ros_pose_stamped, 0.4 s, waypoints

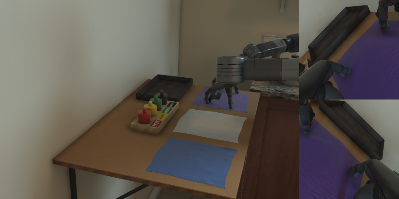R 445 -239 914, 2 0 -100, 98 20 2, 96, tips 15 -9 124, 24 102 126, 6 102 126, -10 41 66, -22 39 59. L 432 -48 914, 1 0 -100, -98 20 -1, 96, tips 15 8 124, 24 -102 125, 6 -102 126, -10 -40 66, -21 -39 60. Base. Camera 119 1506 1531, 36 -86 -36, -92 -39 1
right_pose: {position: {x: 0.4452, y: -0.2391, z: 0.9143}, orientation: {x: 0.632, y: 0.775, z: 0.005, w: 0.006}}
right_gripper: {position: 0.0957}
right_thumb: {thumb_x: 0.0147, thumb_y: -0.0087, thumb_z: 0.1240}
right_index: {index_x: 0.0240, index_y: 0.1021, index_z: 0.1255}
right_middle: {middle_x: 0.0059, middle_y: 0.1019, middle_z: 0.1256}
right_ring: {ring_x: -0.0099, ring_y: 0.0406, ring_z: 0.0658}
right_little: {little_x: -0.0216, little_y: 0.0387, little_z: 0.0592}
left_pose: {position: {x: 0.4320, y: -0.0482, z: 0.9143}, orientation: {x: -0.632, y: 0.775, z: -0.005, w: 0.004}}
left_gripper: {position: 0.0956}
left_thumb: {thumb_x: 0.0147, thumb_y: 0.0082, thumb_z: 0.1240}
left_index: {index_x: 0.0241, index_y: -0.1025, index_z: 0.1254}
left_middle: {middle_x: 0.0063, middle_y: -0.1024, middle_z: 0.1255}
left_ring: {ring_x: -0.0097, ring_y: -0.0403, ring_z: 0.0657}
left_little: {little_x: -0.0211, little_y: -0.0392, little_z: 0.0595}
base: {forward: 0.0000, left: 0.0000, turn_left: 0.000}

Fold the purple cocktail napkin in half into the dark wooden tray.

right_pose: {position: {x: 0.4443, y: -0.2394, z: 0.9125}, orientation: {x: 0.632, y: 0.775, z: 0.004, w: 0.005}}
right_gripper: {position: 0.0638}
right_thumb: {thumb_x: 0.0157, thumb_y: 0.0152, thumb_z: 0.1270}
right_index: {index_x: 0.0228, index_y: 0.0922, index_z: 0.1278}
right_middle: {middle_x: 0.0059, middle_y: 0.0900, middle_z: 0.1253}
right_ring: {ring_x: -0.0099, ring_y: 0.0406, ring_z: 0.0633}
right_little: {little_x: -0.0206, little_y: 0.0397, little_z: 0.0573}
left_pose: {position: {x: 0.4313, y: -0.0481, z: 0.9137}, orientation: {x: -0.632, y: 0.775, z: -0.005, w: 0.004}}
left_gripper: {position: 0.0654}
left_thumb: {thumb_x: 0.0158, thumb_y: -0.0150, thumb_z: 0.1270}
left_index: {index_x: 0.0230, index_y: -0.0930, index_z: 0.1276}
left_middle: {middle_x: 0.0063, middle_y: -0.0918, middle_z: 0.1259}
left_ring: {ring_x: -0.0097, ring_y: -0.0403, ring_z: 0.0632}
left_little: {little_x: -0.0211, little_y: -0.0392, little_z: 0.0575}
base: {forward: -0.0001, left: 0.0000, turn_left: 0.000}
